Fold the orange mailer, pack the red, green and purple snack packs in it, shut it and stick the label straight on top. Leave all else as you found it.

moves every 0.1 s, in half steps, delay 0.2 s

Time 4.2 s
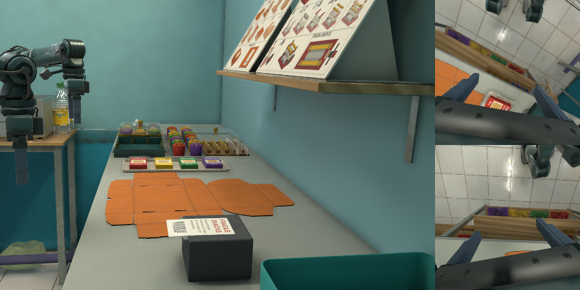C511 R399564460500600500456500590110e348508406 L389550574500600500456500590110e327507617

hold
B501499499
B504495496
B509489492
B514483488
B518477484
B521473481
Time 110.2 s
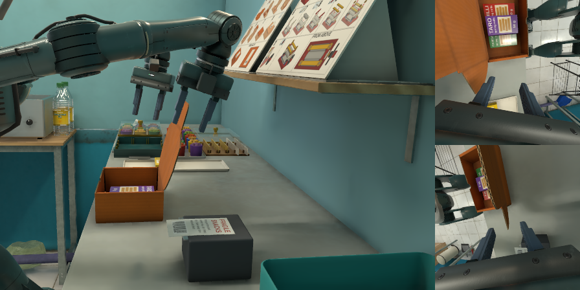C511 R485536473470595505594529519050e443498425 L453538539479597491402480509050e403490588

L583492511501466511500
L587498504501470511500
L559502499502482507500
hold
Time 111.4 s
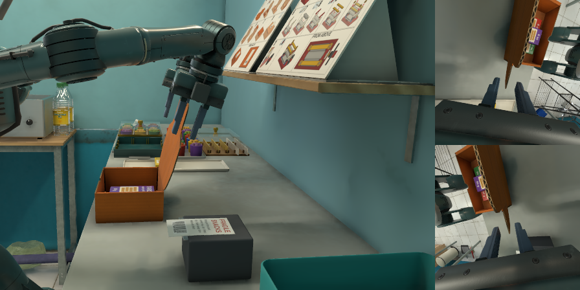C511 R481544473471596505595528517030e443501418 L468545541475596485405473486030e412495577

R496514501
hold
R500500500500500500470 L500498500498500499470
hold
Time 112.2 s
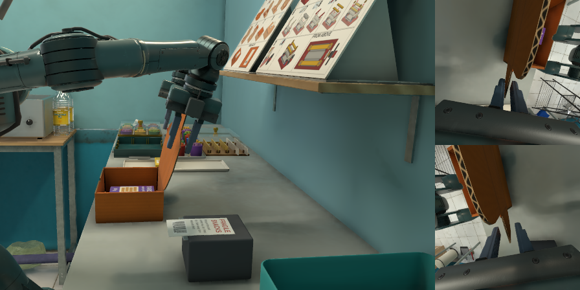C511 R480549473471596505595528517030e443504416 L467549540475596484405473486004e411497579

hold
hold
hold
hold
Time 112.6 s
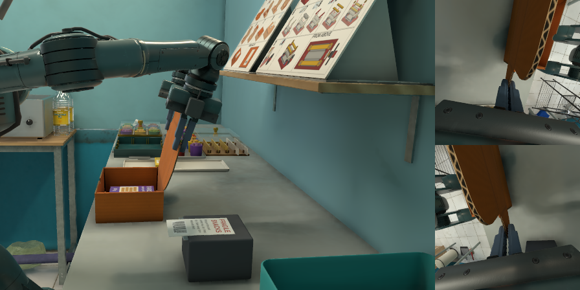C511 R480549473471596505595528517003e443504416 L467549540475596484405473486002e411497579

L501500498502498501500
R502498501497510497500 L498498499505488498500
R503496503494520492500 L496496501508474494500
R502496505495526490500 L492496499510466491500
R503496503495526490500 L492496497510464491500
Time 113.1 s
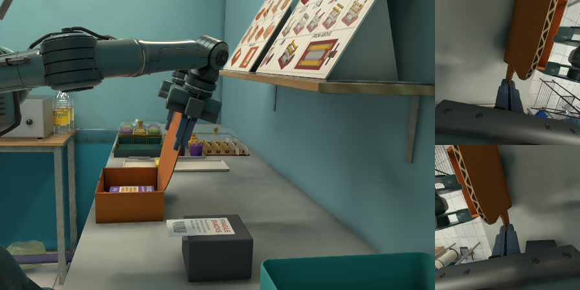C511 R480549473472596505595527515002e443503416 L467549540476596484405473482002e411497580

R505496504495526490500 L495496496510462491500
R507496504495526490500 L495496496509462492500
R504498506498528489500 L495496496510462491500
R504498506498528489500 L496498494508464490500
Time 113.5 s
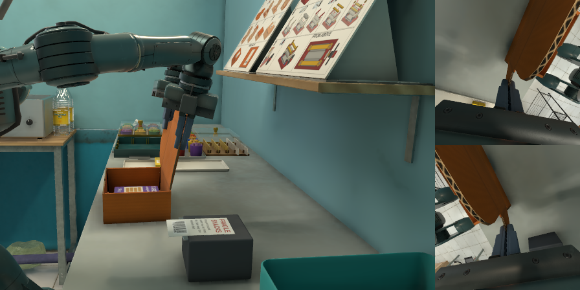C511 R481548474482598506598518494002e442501413 L465548540487598486413482454002e406493585

R504498506498528489500 L496498494508464490500e483476507
R504500506499528491500 L496500494507462492500
R504500506499526491500 L496500492505462491500
R506500506499526489500 L498500493506462489500
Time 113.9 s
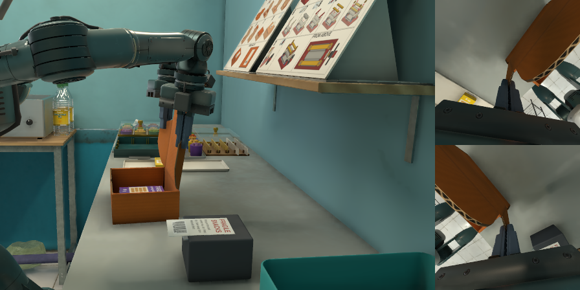C511 R482548475492599507596510475002e441499410 L464548539496599489428490432002e403488586

R506502506501528490500 L499500491506462489500
R504502506501528490500 L499502491506462489500
R506502506501528492500 L499502489504462489500
R506502506503528492500e495488496 L501502490504462489500
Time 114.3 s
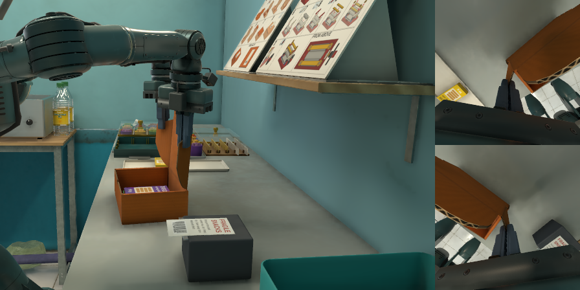C511 R483548476501600509590503457002e440498409 L463548537505600493448497414002e401485587

R506504506503528491500 L503502491504462489500
R506504506503526491500 L501504490502462488500e496476488
R508504507505526491500 L502504488502462488500
R508504507504528493500 L504504489502462488500
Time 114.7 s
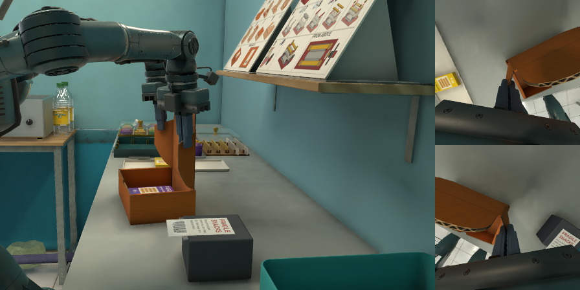C511 R484548478510599510580498440002e439496408 L463548535513599498473502404002e400481585

R508504507504528493500 L506504489502462488500
R508504507506528494500 L506504489500462487500
R508506507507528492500 L506504489500462487500
R509506505507528492500 L508504488500462487500
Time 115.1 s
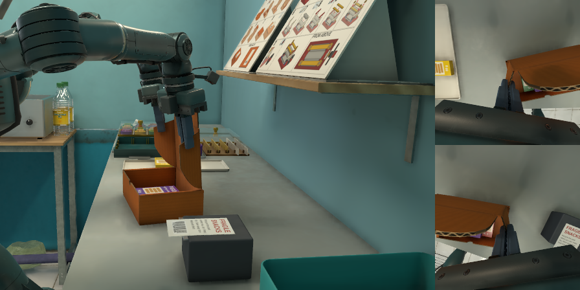C511 R485549480518598511567496426002e439495407 L464549533520598504500504400002e400478581

R511506506509528492500 L508506488500462487500
R511506506508528494500 L508506488500462487500
R512506508510528495500 L508506490498462487500
R513506506511526493500 L510506491499462485500
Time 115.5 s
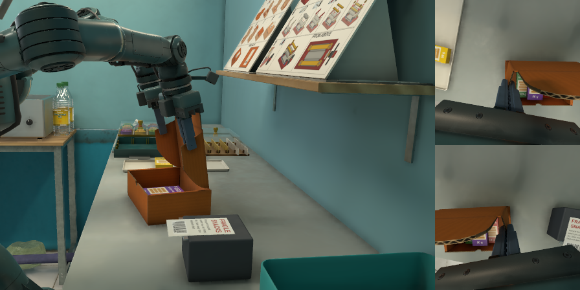C511 R487550481526596513551498414002e439495407 L465550530526596510527502404002e402475576

R509508503511522491500 L508508490499466483500e501480466
R509512499513518486500 L504510489503472480500e502480465
R508518494516510478500 L498516489509480473500e505490472
R508524490516502472500 L495522490513488468500e509496473
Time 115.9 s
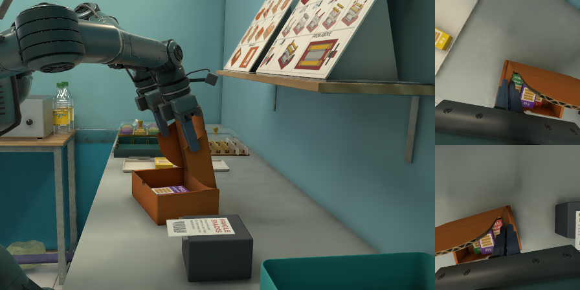C511 R488551483534593516537502407002e438496405 L467551527533593516549498413002e402471570

R507528486515496467500 L492526491518492466500e515502467
R508530484516494465500 L492528491520496467500e523510463
R510538482514490467500 L493536489521498469500e529516453
R511548480512490466500 L491544489520498471500e537528447
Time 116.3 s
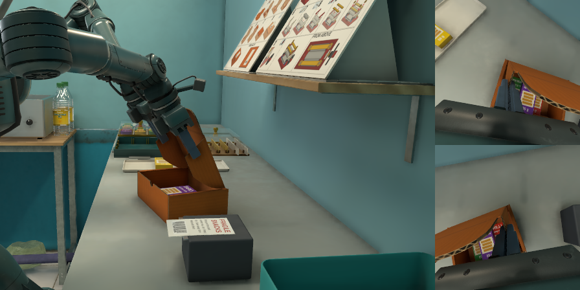C511 R489555482550583525538506408002e436498398 L466555525548583526555495416002e404471565

R503560480511492468500 L485556489522500472500e548554453
R492570480510498470500 L482564492519502475500e552576465
R493556485506502483500 L485552495510502484500e536560483
R499532491 Le515528499
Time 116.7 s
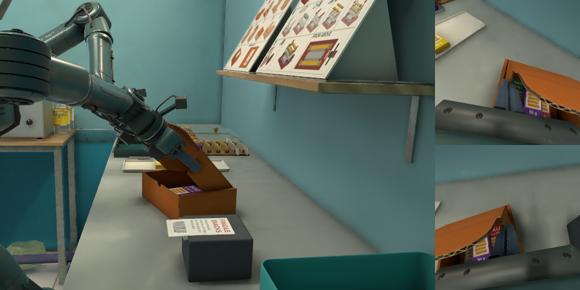C511 R489563479568561540548505412002e432512386 L464564522568561540553496415002e415481552

hold
hold
L499508502497498503516e502510513
L496504501e502514518
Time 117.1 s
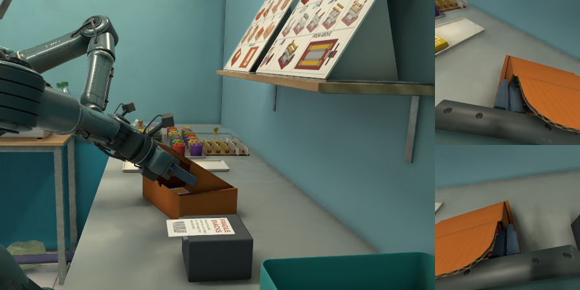C511 R488567479572555543548505413002e432515385 L463568521572555542553496415002e417484551

L477482486e500506519
L455464478499500504500
L444464508497500508500
L448474548493500514500
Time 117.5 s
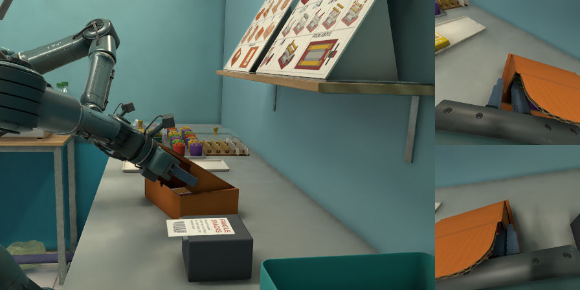C511 R488568479572556542548504412002e432515385 L461567520571557542553496416018e417486554

L465480558485500525500
L485482544481502531500
L497480533480502533500
L502480532482504534500
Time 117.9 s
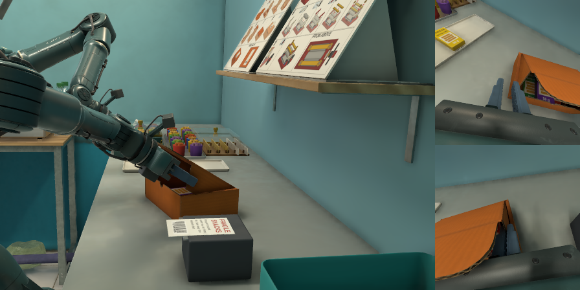C511 R488568478572556542548504412002e432515385 L450560527563568537554496416018e408480571

L504482533478508533500
L508486532476512528540
L516494529476518515540
L522502522476526502540e453530564
